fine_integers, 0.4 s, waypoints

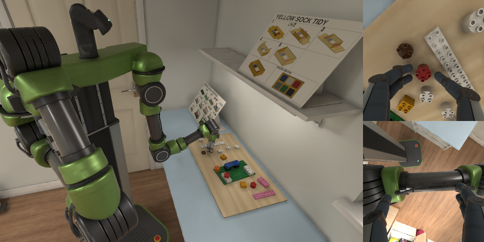R 248 -232 1394, 0 0 -100, 100 0 0, 126, tips 0 -75 146, 12 74 147, -12 74 147. L 219 618 816, 0 0 -100, -29 96 0, 43, tips 0 30 145, 12 -29 147, -12 -29 146. Base. Camera 726 -324 1699, -54 65 -54, 76 65 2
24791,-23224,139435,-22211,-22210,36,12610,0,-7484,14559,1152,7361,14675,-1151,7362,14675,21926,61820,81602,4681,-31060,8,4254,0,3037,14534,1152,-2928,14666,-1151,-2927,14640,0,0,0

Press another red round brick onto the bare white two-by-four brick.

24771,-23233,139434,-22213,-22212,18,12610,0,-7483,14560,1151,7360,14675,-1152,7360,14675,21951,61795,81099,4677,-31071,-9,2734,0,2210,14531,1151,-2113,14663,-1151,-2240,14638,3,0,-4
